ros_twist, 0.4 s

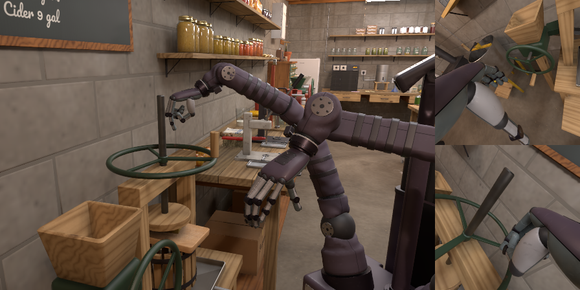R 530 -527 552, 30 -6 -95, 92 -23 30, 0, tips 22 47 89, 16 43 141, 6 35 80, -9 32 70, -22 31 63. L 489 0 442, 0 0 -100, -100 0 0, 114, tips 15 24 137, 21 -109 141, 4 -109 141, -13 -110 136, -28 -111 118. Camera 926 563 776, -44 -86 -24, -89 46 0

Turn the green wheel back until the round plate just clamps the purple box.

right_twist: {linear: {x: 0.196, y: -0.038, z: -0.098}, angular: {x: -0.06, y: -0.36, z: 0.34}}
right_gripper: {position: 0.000}
right_thumb: {thumb_x: 0.000, thumb_y: 0.000, thumb_z: 0.000}
right_index: {index_x: 0.000, index_y: 0.000, index_z: 0.000}
right_middle: {middle_x: 0.000, middle_y: 0.000, middle_z: 0.000}
right_ring: {ring_x: 0.000, ring_y: 0.000, ring_z: 0.000}
right_little: {little_x: 0.000, little_y: 0.000, little_z: 0.000}
left_twist: {linear: {x: 0.000, y: 0.000, z: 0.000}, angular: {x: 0.00, y: 0.00, z: 0.00}}
left_gripper: {position: 0.114}
left_thumb: {thumb_x: 0.000, thumb_y: 0.000, thumb_z: 0.000}
left_index: {index_x: 0.000, index_y: 0.000, index_z: 0.000}
left_middle: {middle_x: 0.000, middle_y: 0.000, middle_z: 0.000}
left_ring: {ring_x: 0.000, ring_y: 0.000, ring_z: 0.000}
left_little: {little_x: 0.000, little_y: 0.000, little_z: 0.000}
